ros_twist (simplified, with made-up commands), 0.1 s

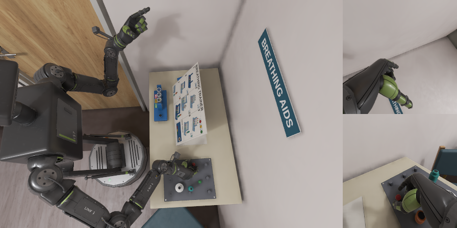R 604 -255 842, 56 35 -75, 52 -86 -2, 19, tips 15 23 124, 15 71 126, 6 43 74, -10 40 66, -21 39 60. L 487 265 1367, 52 -64 57, -63 -74 -25, 72, tips 15 12 123, 15 -106 124, 6 -43 75, -10 -40 66, -21 -39 60. Base. Camera 497 -324 1862, 5 36 -93, 98 -21 -3

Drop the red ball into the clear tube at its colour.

right_twist: {linear: {x: 0.010, y: 0.007, z: -0.042}, angular: {x: 0.00, y: 0.00, z: 0.00}}
right_gripper: {position: 0.016}
right_thumb: {thumb_x: 0.009, thumb_y: 0.029, thumb_z: -0.010}
right_index: {index_x: 0.010, index_y: -0.029, index_z: -0.003}
right_middle: {middle_x: 0.000, middle_y: 0.000, middle_z: 0.000}
right_ring: {ring_x: 0.000, ring_y: 0.000, ring_z: 0.000}
right_little: {little_x: 0.000, little_y: 0.000, little_z: 0.000}
left_twist: {linear: {x: 0.000, y: 0.000, z: 0.000}, angular: {x: 0.00, y: 0.00, z: 0.00}}
left_gripper: {position: 0.072}
left_thumb: {thumb_x: 0.000, thumb_y: 0.000, thumb_z: 0.000}
left_index: {index_x: 0.000, index_y: 0.000, index_z: 0.000}
left_middle: {middle_x: 0.000, middle_y: 0.000, middle_z: 0.000}
left_ring: {ring_x: 0.000, ring_y: 0.000, ring_z: 0.000}
left_little: {little_x: 0.000, little_y: 0.000, little_z: 0.000}
cmd_vel: {linear: {x: 0.000, y: 0.000}, angular: {z: 0.00}}
